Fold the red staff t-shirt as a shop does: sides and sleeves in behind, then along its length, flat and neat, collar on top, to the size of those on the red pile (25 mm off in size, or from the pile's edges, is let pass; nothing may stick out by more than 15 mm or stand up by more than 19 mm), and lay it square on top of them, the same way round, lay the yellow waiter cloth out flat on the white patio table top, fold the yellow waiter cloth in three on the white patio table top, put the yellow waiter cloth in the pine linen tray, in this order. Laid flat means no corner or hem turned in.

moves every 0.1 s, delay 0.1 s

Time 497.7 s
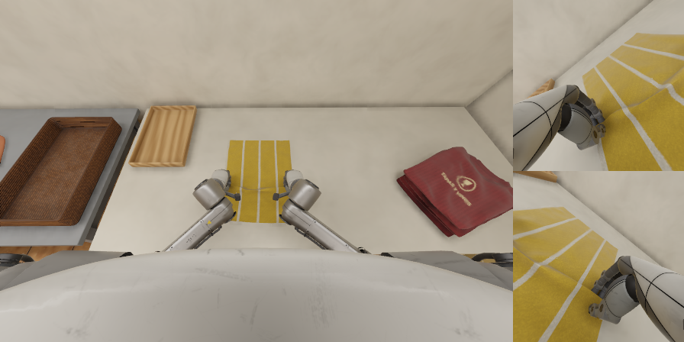C561 R535683330500600500502500600011t516534634i525562636m506562635r489565631e592640240 L469683332500600502498502400000t518453630i524439633m506437633r489438631e414642237 E500560

Rt501505500i500493500m500495500r500495500 L500503499500500500500t500492497i499507498m500503499r500502500
R500502499t501505500i500493499m500495500r500495500 L500502499t500491497i499508498r500502500
Rt501505500i500493498m500495500r500495500 Lt500490497m500503500r500502500
Rt501505500m500495500r500495500 Lt500490497
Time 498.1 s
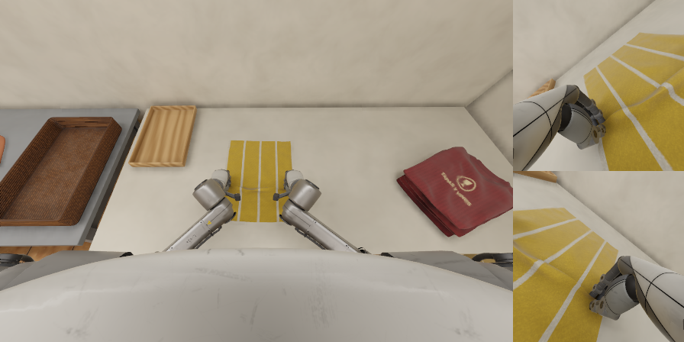C561 R535683330500600500502499600000t517539635i525554635m507555636r489559631e592640240 L468683332500600502498502400000t518453631i524440634m506438634r489440632e414642237 E500560

R500503499t501506500m500495500r500495500 Lt500489496i499509497m500504499r500502500
Rt501504499i499500500m500498499r500495500 Lt500489496
R500503499t502514496i498495499m500496498r500495500 L501502499t500489496i499510497m500504499r500502500
R500502499t503522492i497490496m499493496 Lt500488496
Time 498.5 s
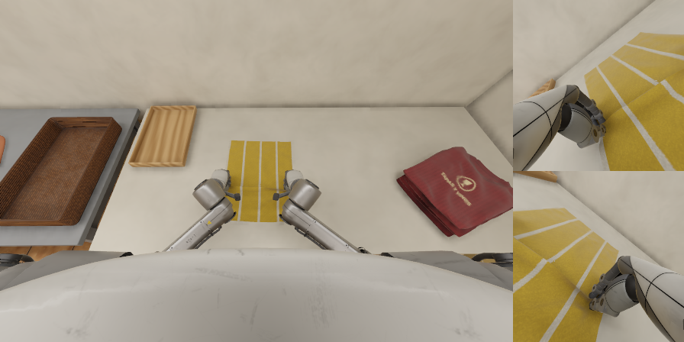C561 R535683331501600500502500600000t517540635i525554635m507554636r489553631e592640240 L469683332500600502498502400000t518453631i525440634m507439634r489442632e414642237 E500560

Rt503525490i497487495m499492496 Lt500488495m500505498
Rt503525490 L500502499t501487495i498510496r500501500
Rt503524490 Lt501487494
Rt503524490m499492496 Lt501487494
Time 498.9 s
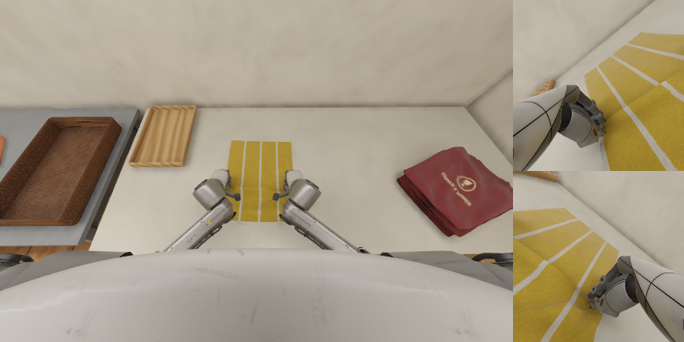C561 R534683330501600500502500600000t517541635i527552635m506553636r489551631e592640240 L469683332500600502498502400000t518453632i525440635m507439634r489443632e414642237 E500560

Rt503524490 Lt501487494
Rt503524490 Lt501487495
Rt503524490 Lt501487495
R501502499t503524490 Lt501487495
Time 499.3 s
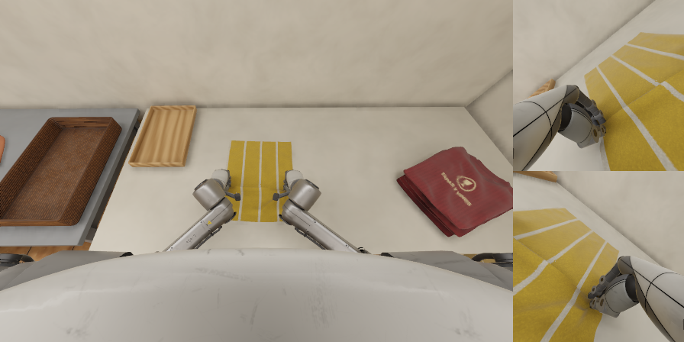C561 R534683330501600500502500600000t517541635i527551635m505553636r489551631e592640240 L469683332500600502498502400000t518454632i524440634m507439634r489443632e414642237 E500560

Rt503524490 Lt501487495
Rt503524490 Lt501487494
R500502499t503524490 Lt501487494
Rt503524490 Lt501487495
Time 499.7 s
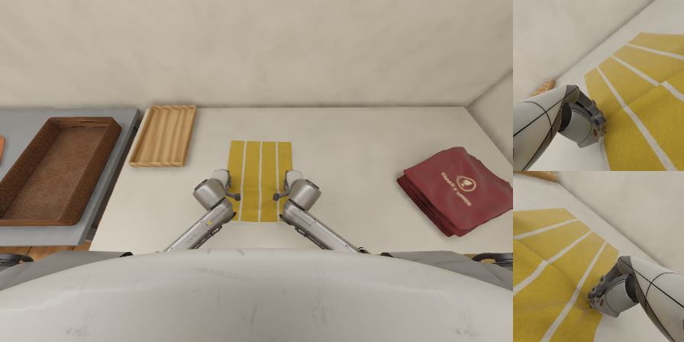C561 R534683330500600500502500600000t517541635i527551635m505553636r489551631e592640240 L469683332500600502498502400000t518454632i524440634m507439634r489443632e414642237 E500560

Rt503524490 Lt501487495
Rt503524490 Lt501487495
Rt503524490 Lt501487495
Rt503524490 Lt501487495
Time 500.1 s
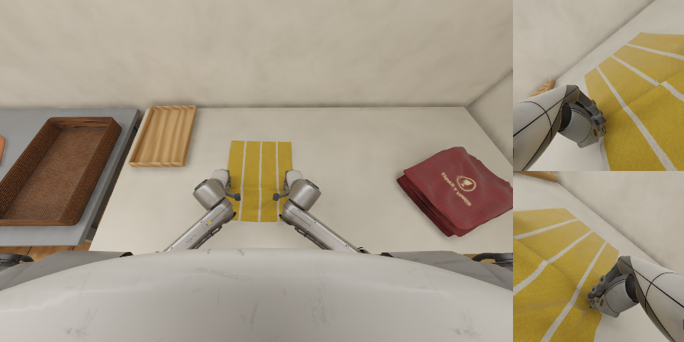C561 R534683330501600500502500600000t517541635i527551635m505553636r489551631e592640240 L469683332500600502498502400000t518454632i524440634m507439634r489443632e414642237 E500560

Rt503524490 Lt501487495
Rt503524490 Lt501487494
Rt503524490 Lt501487494
Rt503524490 Lt501487494
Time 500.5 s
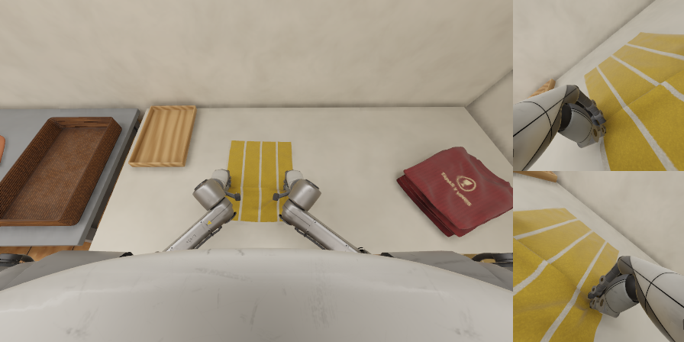C561 R534683330501600500502500600000t517541635i527551635m505553636r489551631e592640240 L469683332500600502498502400000t518454632i524440634m507439634r489443632e414642237 E500560

Rt503524490 Lt501487495
Rt503524490 Lt501487495
Rt503524490 Lt501487495
R500501499t503524490 L500501499t501487495
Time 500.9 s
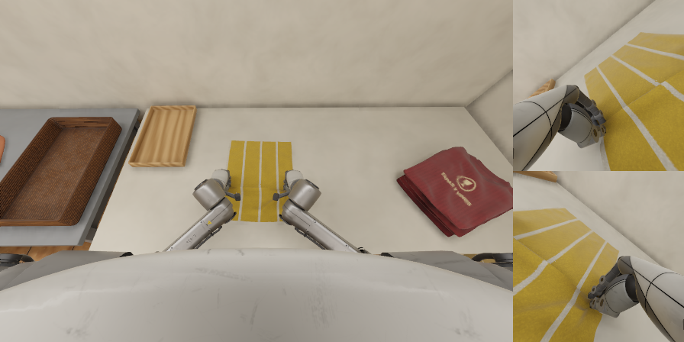C561 R534683330501600500502500600000t517541635i527551635m505553636r489551631e592640240 L469683332500600502498502400000t518454632i524440634m507439634r489443632e414642237 E500560

R500500499t503524490 L500500499t501487495
R500499499t503524490 L500499499t501487495
R500498499t503524490 L500498499t501487494
Rt503524490 Lt501487494
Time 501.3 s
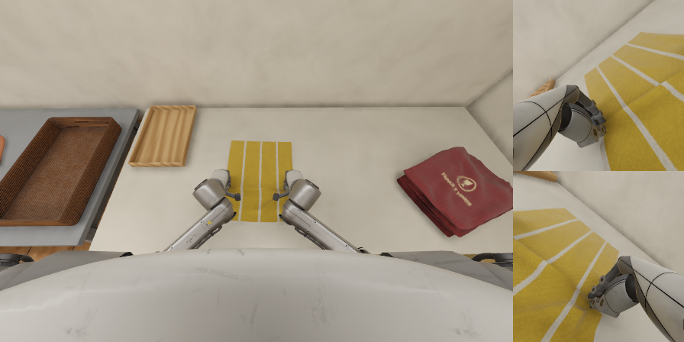C561 R534682330501600500502500600000t517541635i527551635m505553636r489551631e592640239 L469683332500600501498501400000t518453632i524440635m507440634r489443632e414642236 E500560

R500498499t503524490 L500498499t501487494
R500497499t503524490 L500496500t501487495
R500495500t503524490 L500495500t501487495
R500493501t503524490 L500493501t501487495
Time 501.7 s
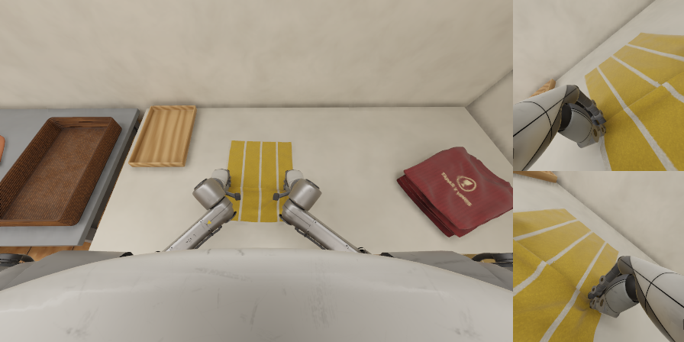C561 R534681330501600500502500600000t517541635i527551635m505553636r489551631e592640239 L469681332500600502498502400000t518453632i524440635m507440634r489443632e414642237 E500560

R500491502t503524490 L500492502t501487495
R500490504t503524490 L499490504t501487495
R500489505t503524490 L499489504t501487495m499504499
R500489505t503524490 L500490504t501487495i498511496r500501500
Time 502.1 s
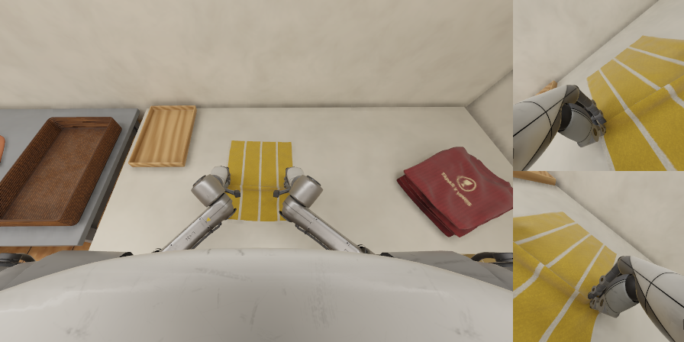C561 R535677332501600500502500600000t517541635i527551635m505553636r489551631e592640242 L468678333500600502498502400000t518453632i524440635m507440634r489443632e414642239 E500560

R500491504t503524490 L500491504t501487494
R500495502t503524490 L500494503t501487494m500504498
Rt503524490 Lt501487495i499512496
Rt503524490 Lt501487495
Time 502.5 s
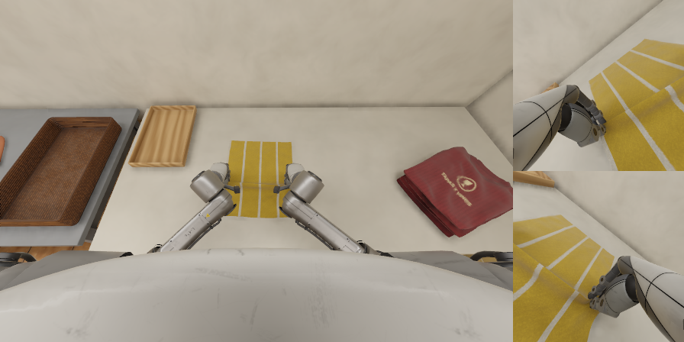C561 R535675333501600500502500600000t517541635i527551635m505553636r489551631e592640243 L469675335500600502498502400000t518453632i524440635m506442634r489444632e415642241 E500560

Rt503524490 Lt501486495
Rt503524490 Lt501486494m500504498r500501500
Rt503524490 Lt501486494i497512495m500505499
Rt503524490 Lt501486494
R500499499t503524490 Lt501486494
Rt503524490 Lt501486494r500501500
Rt503524490 Lt501485494
R500498500t503524490 L500498500t501485494
R500496502t503524490 L500496502t501485494i498513495
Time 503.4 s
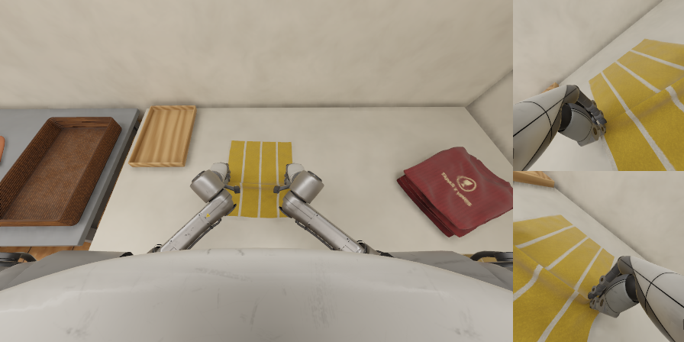C561 R535675333501600500502500600000t517541635i527551635m505553636r489551631e592640243 L469675335500600501498501400000t518452632i525440635m506442635r489446632e415642241 E500560

R500493505t503524490 L500493505499500500500t501485494
R500490507t503524490 L501490508t501485494m500505498
R501488510499500501500t503524490 L501487511499501500500t501485493
R501486512t503524490 L501486512498501500500t501485493r500501500
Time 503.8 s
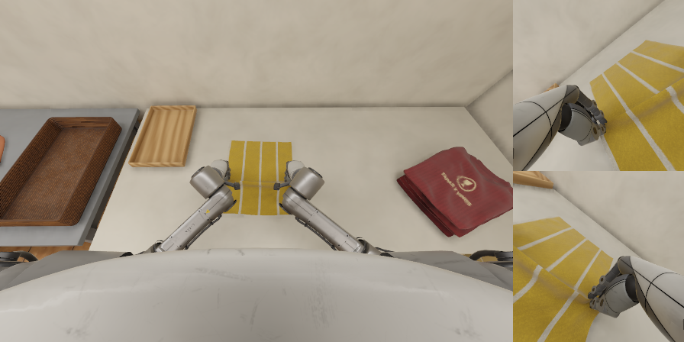C561 R535672336500600500502500600000t517541635i527551635m505553636r489551631e592640247 L469672338500600500498500400000t518452633i526440635m506442635r489446632e416642246 E500560

R500486514499500500500t503524490e500497521 L501486514t501485493
R500487514498501500500t503524490 L500487515498500500500t501485493
R501488516t503524490 L500488516498500500500t501485493e501496524
R501489516499500500500t503524490 L501489517498500500500t501485493
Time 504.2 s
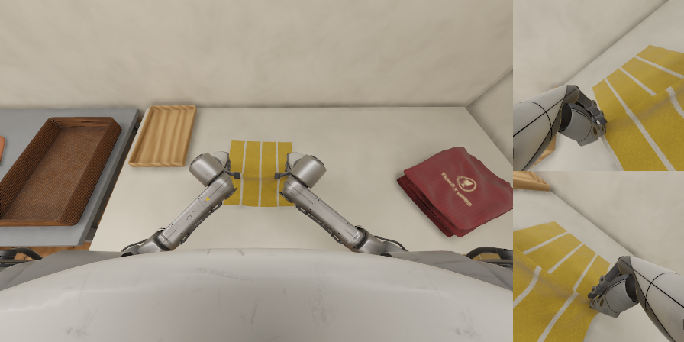C561 R535666342500600497503503600000t517541635i527551635m505553636r489551631e591639256 L469667344500600497497497400000t518453632i526441635m506442635r489447632e417641255 E500560

R500490516498500500500t503524490 L501490517498500500500t501485493
R500491517498500500500t503524490 L501491517498500500500t501484494
R501492518498500500500t503524490 L500492518498500500500t501484494
R501492518498500500500t503524490 L500492518498500500500t501484494
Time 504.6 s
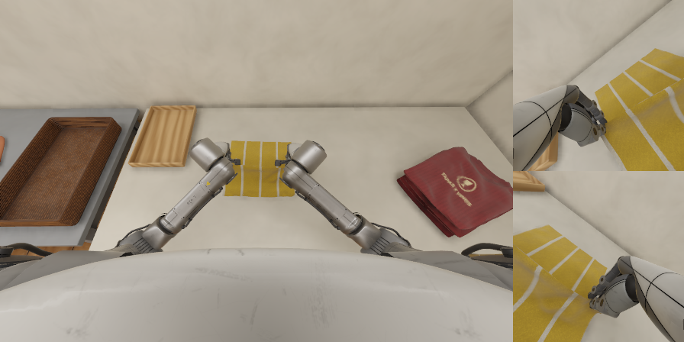C561 R535663350500600495503505600000t517541635i527551635m505553636r489551631e589637264 L470663352500600494497494400000t518453632i526441635m506442635r489447632e419640264 E500560

R501493518498500500500t503524490 L501494518498500500500t501485493
R500494518497500500500t503524490 L501494519498500500500t501484493i497513495
R500495518497500500500t503524490 L500495519497500500500t501484493m500506497
R501496519498500500500t503524490 L500496519497500500500t501484493
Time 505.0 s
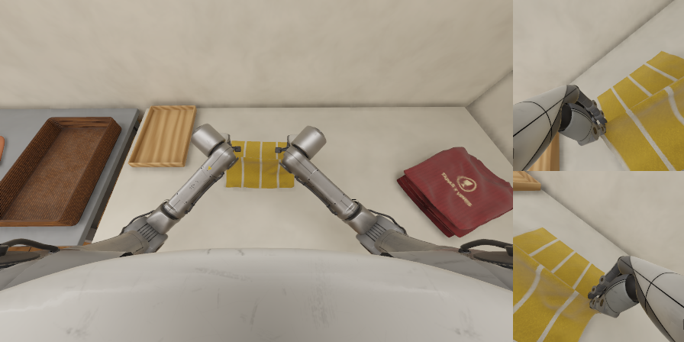C561 R536660358499600490503510599000t517541635i527551635m505553636r489551631e587635273 L470661360500599490497490401000t518452633i526441636m506442635r489447632e421637274 E500560

R501498519498500500500t503524490 L501498519498500500500t501484493
R501500519497500500500t503524490 L501500519498500500500t501484493
R500502519497500500500t503524490 L501502519497500500500t501484493
R500503518497500500500t503524490e497491519 L500503519497500500500t501484493
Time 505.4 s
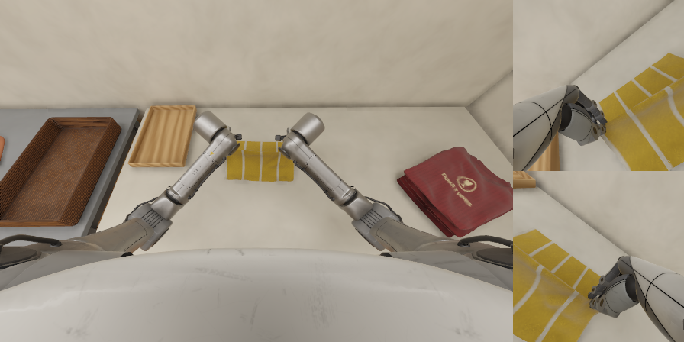C561 R536660367500599485503515599000t517541635i527551635m505553636r489551631e585632281 L470661369500599485497485401000t518452633i526441636m506442635r489447632e424634282 E500560

R501504518497500500500t503524490 L500504518497500500500t501484493
R501505518497500500500t503524490 L501505517497500500500t501484493
R500506517498500501500t503524490 L501506517498500500500t501484493
R501506517498500500500t503524490 L501507518498500500500t501484493
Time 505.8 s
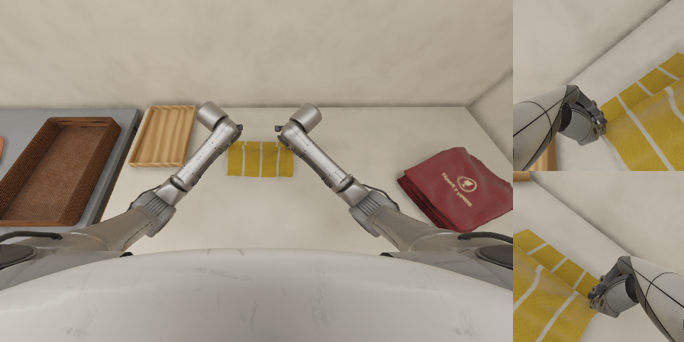C561 R536663374499598480502520598000t517541635i527551635m505553636r489551631e583628288 L471663377500598479497479402000t518452633i526441636m506442635r489447632e426630289 E500560

R501508517497500500500t503524490 L500508517497500500500t501484493
R501509517497500500500t503524490 L500508517497500500500t501484493
R500510515497500500500t503524490 L500510516497500500500t501484494
R500510514497500500500t503524490 L501511514497500501500t501484494
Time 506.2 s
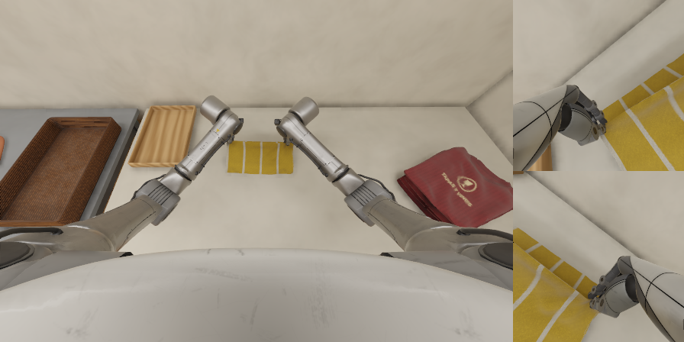C561 R537667382499597475502525597000t517541635i527551635m505553636r489551631e579625294 L471667384500597474497474403000t518452633i526441636m506442635r489447632e430626296 E500560

R500510512497500500500t503524491 L501511512497500500500t501484493
R501510510497500500500t503524491 L500510510498500500500t501484493i497514495
R500507507t503524491 L500507507499500500500t501484493e501491512
R500504504t503524490 L500503504499500500500t501484493e497491510
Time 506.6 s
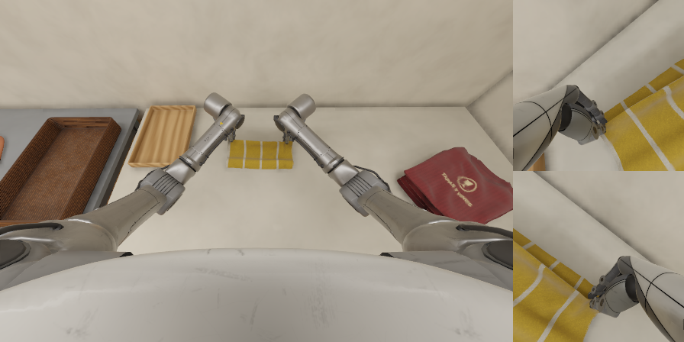C561 R537672387499595469502531595000t517542635i527552635m505553636r489551631e576622299 L471673390499595469497469405000t518452633i526441636m507442635r489447632e432622301 E500560

R500501501500500500500t503524490 L499501501t501484493r500501500e498494506
Rt503524490 Lt501484493
Rt503524490 Lt501484493
Rt503524490 Lt501484493
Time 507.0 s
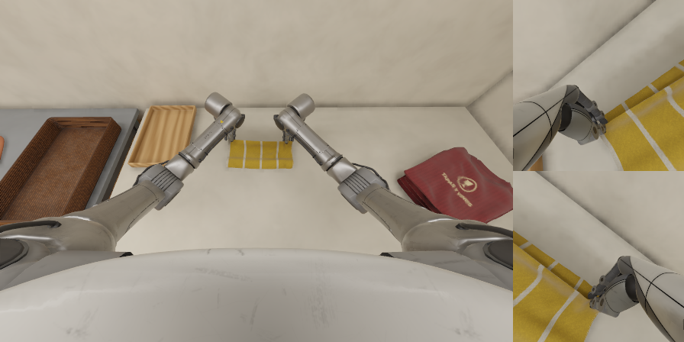C561 R537673388499595469502531595000t517542635i527552635m505553636r489551631e576621300 L471673391499595469497469405000t518452633i527441636m507442635r489448632e431621303 E500560

Rt503524490 Lt501484493
Rt503524490 Lt501484493
Rt503524490 Lt501484493
Rt503524490 Lt501484493
Rt503524490 Lt501484493
Rt503524490 Lt501484493
R500500499t503524490 Lt501484493
R500500500t503524490 L500500500t501484493
R500502502499501500500t503524490 L500502502t501484493
R500503503t503524490 L500503503499500500500t501484493
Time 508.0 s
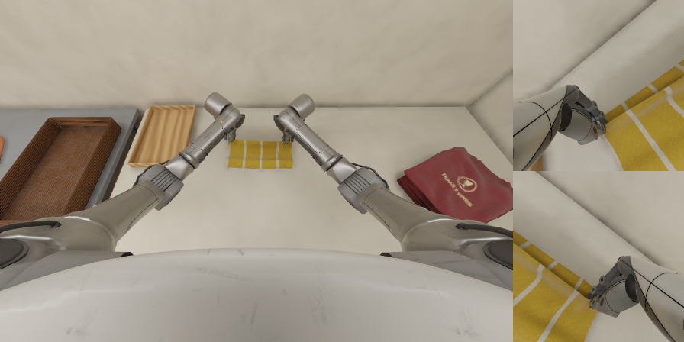C561 R537673388499595469502531595000t517542635i527552635m505553636r489551631e575621300 L471674391499595469497469405000t518452633i527441636m507442635r489448632e432620303 E500560

R500504504499500500500t503524490 L500504503t501484493
R501505505499500500500t503524490 L500504504499499501500t501484493
R501505505499500500500t503524490 L500505504t501484493
R500506505499500500500t503524490 L501505504499500500500t501484493
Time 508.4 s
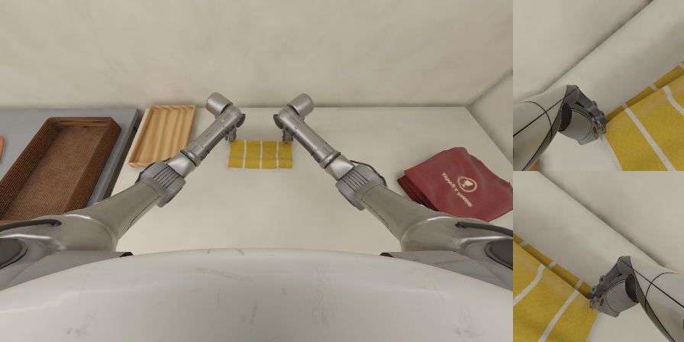C561 R537676391499594467503533594000t517542635i527552635m505553636r489551631e573619302 L471676393499594467498467406000t518452633i527441636m507442635r489448632e434619305 E500560

R500506504t503524490 L500505503t501484493
R500506504499500500500t503524490 L500505503499500500500t501484493
R500505504t503524490 L500505503t501484493
R500504503499500500500t503524490 L501505503t501484493
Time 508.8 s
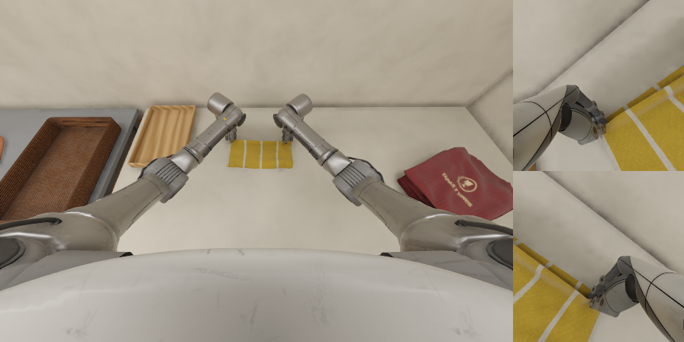C561 R537679393499594465503535594000t517542635i527552635m505553636r489551631e571618305 L471679395499594465497465406000t518452633i527441636m507442635r489448632e436617307 E500560

R501504501t503524490 L500504502500500500500t501484493
R500502501t503524490 Lt501484493
Rt503524490 L500500499t501484493
Rt503524490 Lt501484493
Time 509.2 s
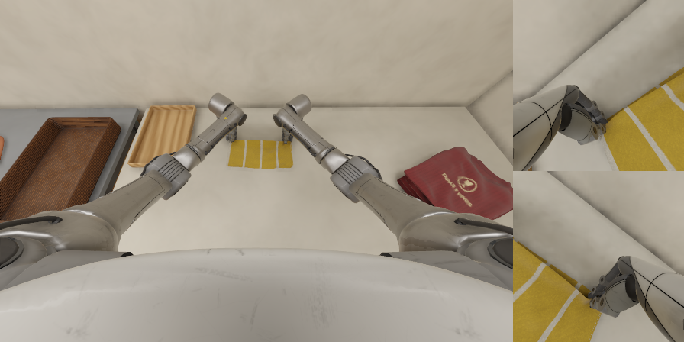C561 R537681394499593464503536593000t517542635i527552635m505553636r489551631e570617306 L472680396499594465497465407000t518452633i527441636m507442635r489448632e437616308 E500560

Rt503524490 Lt501484493
Rt503524490 Lt501484493
Rt503524490 Lt501484493
Rt503524490 Lt501484493
Rt503524490 L499498499t501484493
Rt503524490 Lt501484493
Rt503524490 Lt501484493
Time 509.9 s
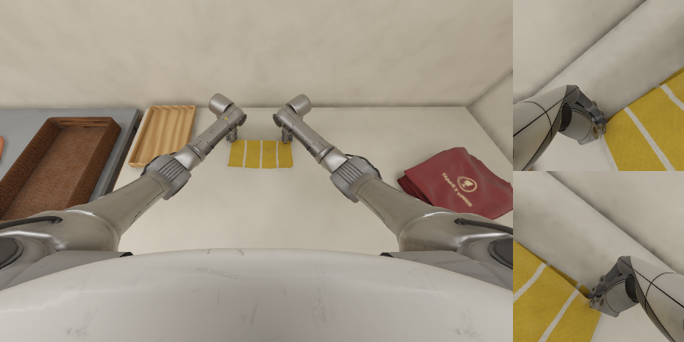C561 R537681394499593464503536593000t517542635i527552635m505553636r489551631e570617306 L471681396499594465497465406000t518452633i527441636m507442635r489448632e437616308 E500560

Rt503524490 Lt501484493
Rt503524490 Lt501484493
Rt503524490 Lt501484493
Rt502522492i495491496m500494497r500501500 Lt501486494i496512495m500505498r500499500
Rt501510496i497499499m501503499r500509501 Lt499497498i497503498m500498499r499492501
R500498500t499494499i498514501m501515500r500514501 L500498499t497512501i499491500m500489500r500486500
R500498501t498486499i499516500m501519500r500517500 L500497500t497520502i500485500m500487500r500483500
R500498501t497484500i500520500m500516500 L500497501t496521502i500486500m500487501
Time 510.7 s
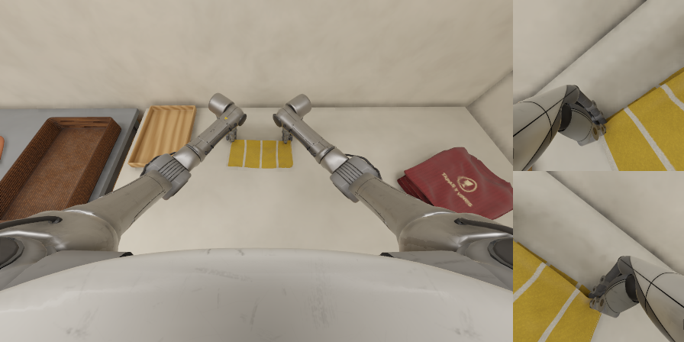C561 R537681395499593464503536593003t517541634i525558636m506562635r489562632e569616306 L472680396499594465497465406005t517457633i525437636m507436635r489438632e437616308 E500560

R500497501t498489500i500513499m500508500r500509499 L500498501t498511500i500492499r500491500
R500497501t499497500i500506500r500506500 L500498501i500498500
R500498501 L500497502
R500497502 L500496502i500501500
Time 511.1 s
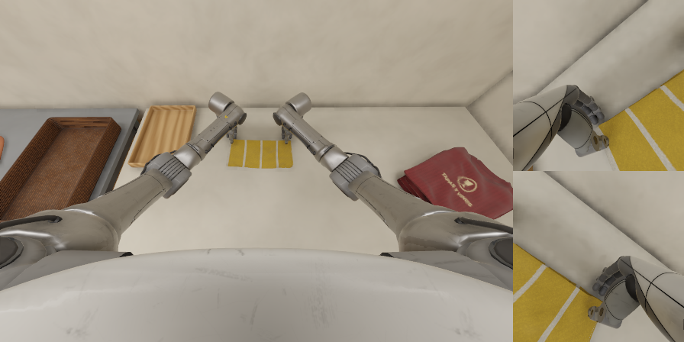C561 R537680396499593464503536593030t515527634i525574635m506573635r489573631e569616307 L471680397499594465497465406030t515473634i525426636m507426636r489427632e438615309 E500560

R500495502501500500500 L499496502501500500500
R500493502503500500500 L499494502502500500500
R500490501504500500500 L500490502504500500500
R500487499505500500500 L500487499505500500500
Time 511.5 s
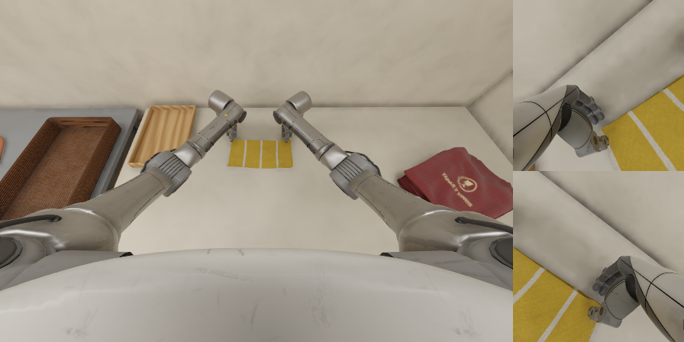C561 R537678397499594467503533594030t515527634i525574635m506573635r489574631e570616307 L471678399499594467497467406030t515473634i525427635m507426636r489426632e437615309 E500560

R500485496506500500500 L500485496506500500500
R499484493507500500500 L500484493507500499500
R499485489508500500500 L500484489508500499500
R500486486508500499500 L499485486508500500500
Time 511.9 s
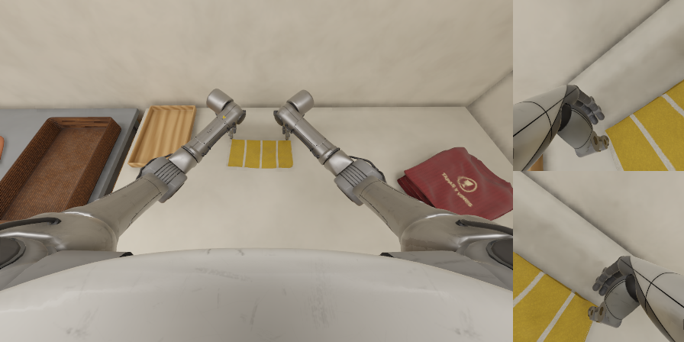C561 R537672396499597476503524597030t515527634i525574635m506573635r489574631e575620301 L471672398499597476497476403030t515473634i525427635m507426636r489426632e432620303 E500560

R500488483507500499500e514510484 L500488483507500500500
R500491483506500500500 L500491483506500500500
R501494485505500500500 L500494485505500500500
R500496488504500500500 L500496488504500500500
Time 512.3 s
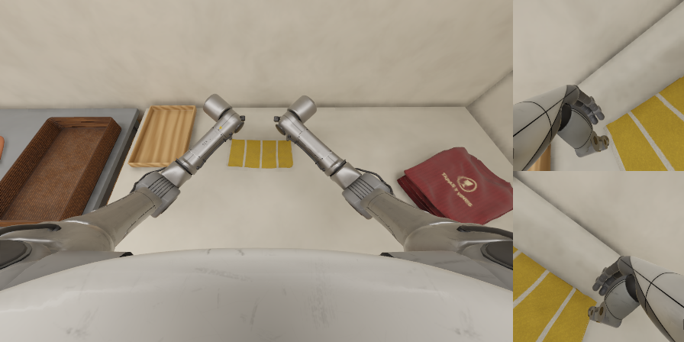C561 R537667390500599487503513599030t515527634i525574635m506573635r489574631e581625294 L471667392500599487498487401030t515473634i525427635m507426636r489426632e427626296 E500560

hold
hold
hold
hold
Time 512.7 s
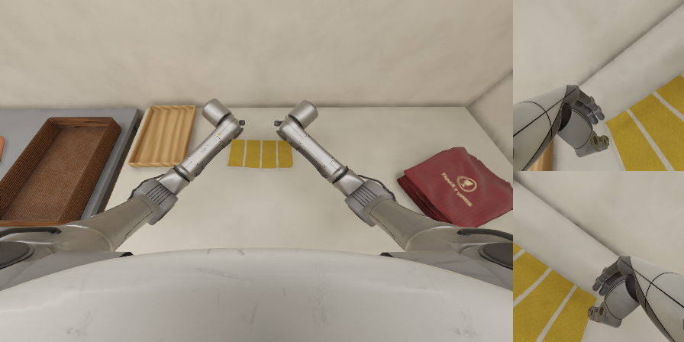C561 R537667388500599490503510599030t515527634i525574635m506573635r489574631e581626292 L471667390500599490498490401030t515473634i525427635m507426636r489426632e427627294 E500560

R499499496t500499500i500501500m500502500r500501500 L500499496t500501500i500498500m500498499r500498500
R499499493501500500500t499496500i500505500m500505500r500505500 L500499493501500500500t499505500i500494500m500495499r500494500
R499499489502500500500t499492500i500508500m500508500r500508500 L500499489502500500500t499508500i500491500m500492500r500491500
R499499486502500500500t499491500i500509500m500508500r500508500 L499500486502501500500t499508500i500492500m500492500r500492500
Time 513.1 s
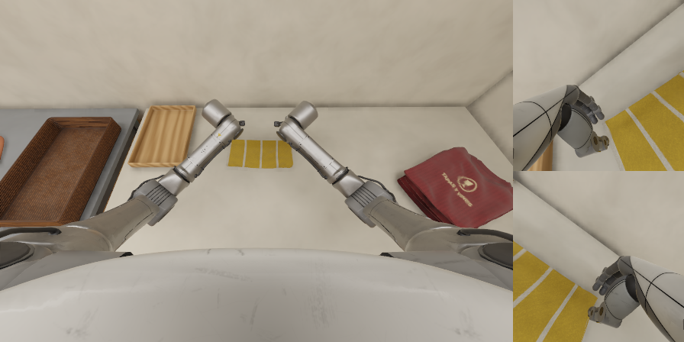C561 R537667387500600491503509600035t514525634i525576635m506577635r489577632e582627290 L471667388500600491498491400036t514475634i525423635m507423635r489422632e426628292 E500560

R499501483502500500500t499494500 L499501483502501500500e492506488
R498502482502500500500 L499502481503500500500m500498500e492507485
R498503481503500500500m500501500r500501500 L499503480503500500500
R499504480 L499505480502500500500
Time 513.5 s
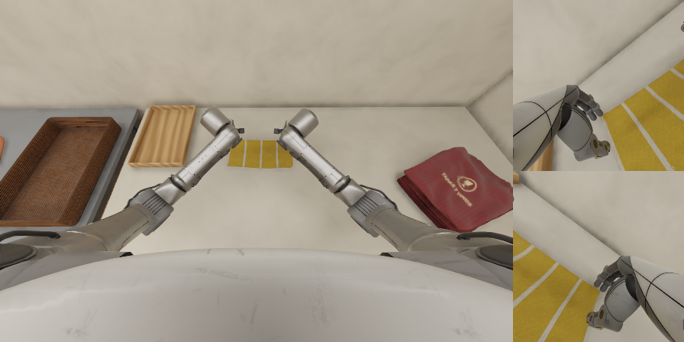C561 R536668380500600494503506600049t513518634i525584635m507583635r489584632e584631283 L471668381499600495497495400049t513482634i525417635m507416635r489416632e422632284 E500560

R500505481502499500500 L499506481502500500500
R500506482502500500500 L500507481
R500509482502500500500 L500509483502500500500
R499511484 L500511484
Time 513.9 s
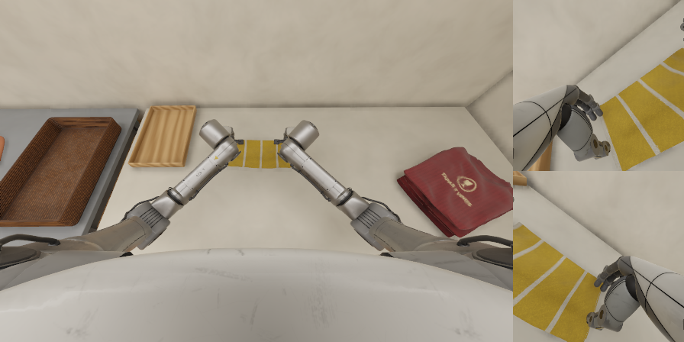C561 R536670372500600498503502600050t513518634i525584635m507584635r489584632e585635275 L471671374500600498497498400049t513482634i525417635m507416635r489416632e421636277 E500560

R500511486501500500500 L500511486501500500500
R500510489501500500500 L500509489501500500500
R500507493 L500507492
R500504495 L500504495
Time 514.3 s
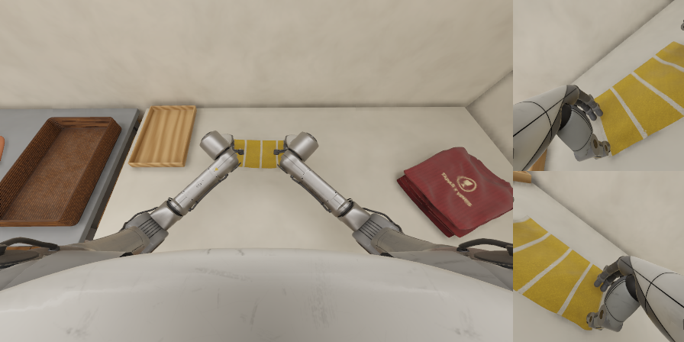C561 R536675367500600500503500600050t513518634i525584635m507584635r489584632e586636270 L471675369500600500497500400049t513482634i525417635m507416635r489416632e420638271 E500560

R500502497
hold
hold
hold
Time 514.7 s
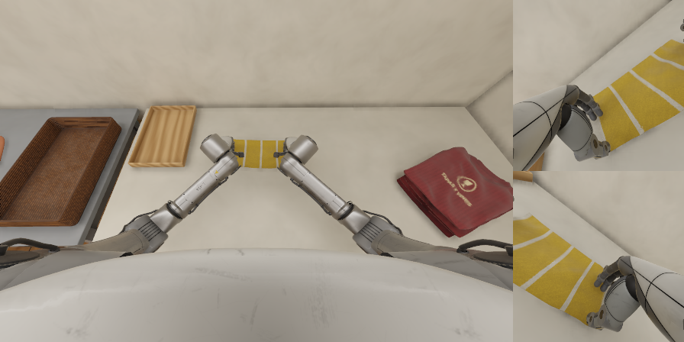C561 R536676366500600499503501600050t513518634i525584635m507584635r489584632e586637269 L471676368500600500497500400049t513482634i525417635m507416635r489416632e420638271 E500560

Rt499497500i500503500m500504500r500504500 L500500499t499504500i500496500m500496500r500496500
R500500500501500500500t499496500i500504500 L500501499
R500502500 L500502500
R500504500 L501503501501500499500
R499504501 L501504501
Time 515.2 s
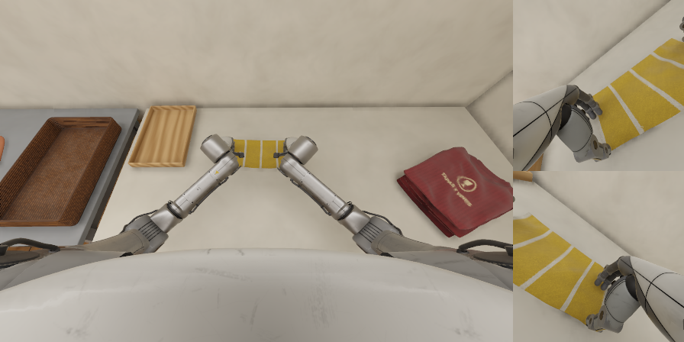C561 R536677367500600500503500600057t513514634i525588635m507587635r489588631e585637269 L471677368500600500497500400057t513486634i525413635m507413635r489412632e420638271 E500560

R499505502 L501506500
R500505502 L501506501
R501505502 L501505501
R500504501501500500500 L501504501
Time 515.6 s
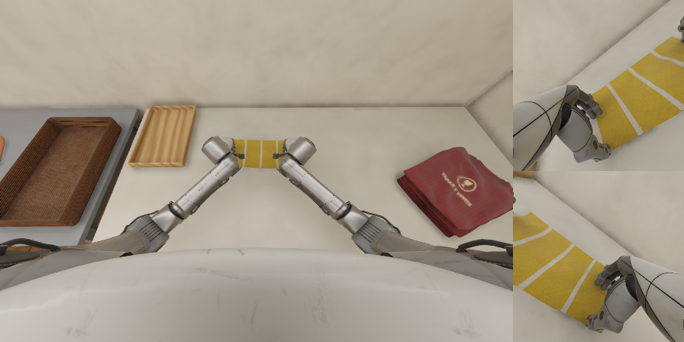C561 R536680368500600500503500600057t513514634i525588635m507588635r489588631e585637269 L472680369500600500497500400057t513486634i525413635m507413635r489412632e421638271 E500560

R500504501 L500504500
R500503500 L500503500
hold
R500500499
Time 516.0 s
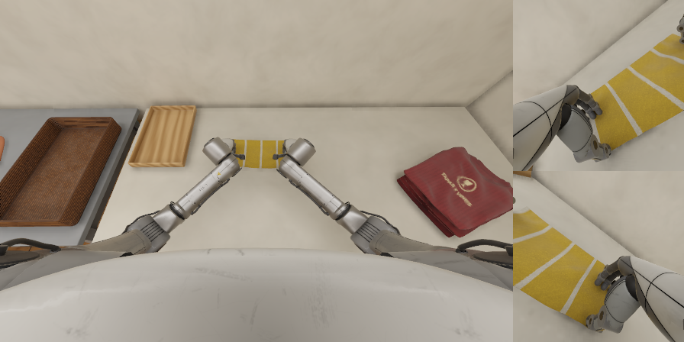C561 R536682369500600501503499600057t513514634i525588635m507588635r489588631e584637269 L472682370500600500497500400057t513486634i525413635m507413635r489412632e422638271 E500560

hold
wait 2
L500500499
R500501499 L500502499
R500503499 L500502499
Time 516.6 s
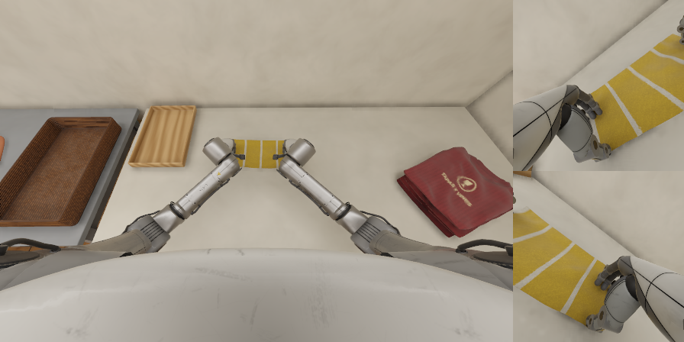C561 R536682369500600501503499600057t513514634i525588635m507588635r489588631e584637269 L472682370500600500497500400057t513486634i525413635m507413635r489412632e422638271 E500560

R500503499 L500502499
R500503499 L499502499
R500503499 L499502499
R500504499
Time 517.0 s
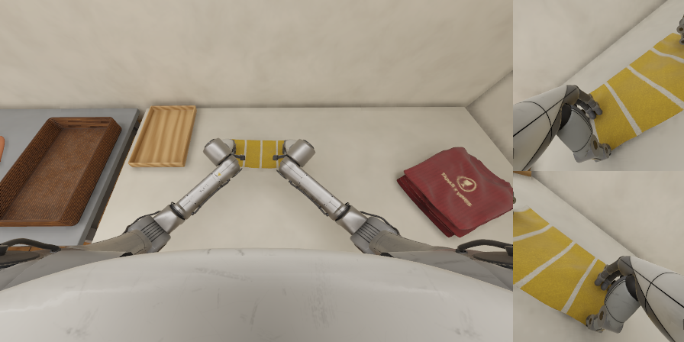C561 R536683369500600501503499600057t513514634i525588635m507587635r489588631e584637269 L472683370500600501497501400057t513486634i525413635m507413635r489412632e422638271 E500560

hold
Lm499499501
Rm500501501
Ri499500500
Rt500501500
hold
R500503500t501504500i500497500m500497501r500496500 L500502500t501496500i500503500m500503501r500504500
R500503501t501505500i500495500m500496500r500495500 L499502501t501495500i500505500m500504500r500505500
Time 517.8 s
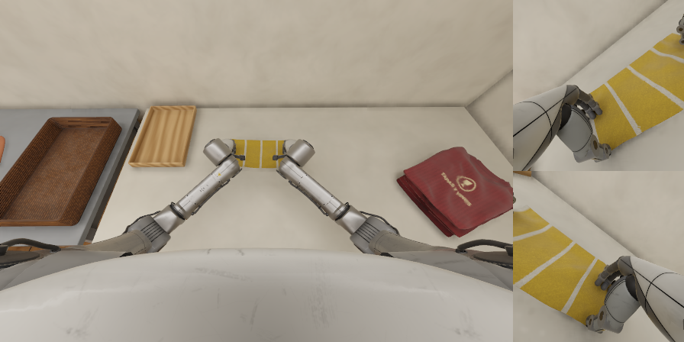C561 R536683370500600501503499600057t513514634i524587635m506587635r489587632e584637270 L472683370500600501497501400056t513485634i525413635m506413635r489413632e422638271 E500560

R500503501m500496500r500495500 L499502502t501495500i500505500m500504500r500505500
R500502501t501505500i500495500m500496500r500495500 L499502502t501496500i500505500m500504500r500505500
R500502501i500495500m500496501r500495500 L500502501t501496500i500505500m500504501r500506500
R500503501t501504500i500495500m500496501r500495500 L500502501i500505500m500504501r500506500
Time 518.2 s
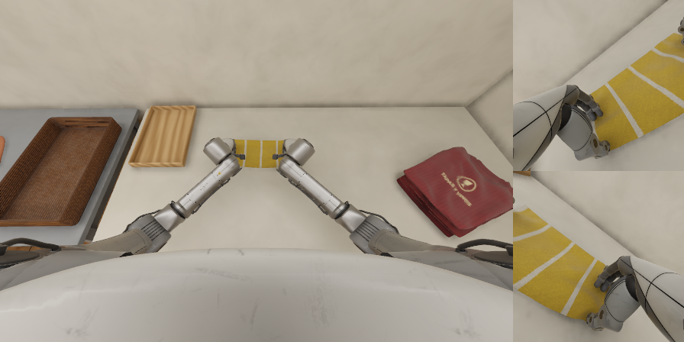C561 R536683371500600501503499600047t513519634i525582635m506582635r489580632e584637271 L472683371500600501497501400045t514480634i525419635m506418635r489420632e422638272 E500560

R500503501t501504500i500495500m500496500r500495500 L499502501t500497500i500505500m500504500r500506500
R500503501t501504500i500495500m500496500r500495500 L499502502t500497500i500505500m500504500r500506500
R500503501t501504500i500495500m500496500r500494500 L499502502t500497500i500505500m500504500r500506500
R500503501t501504500i500495500m500496500r500494500 L500502501t500497500i500505500m500504501r500506500
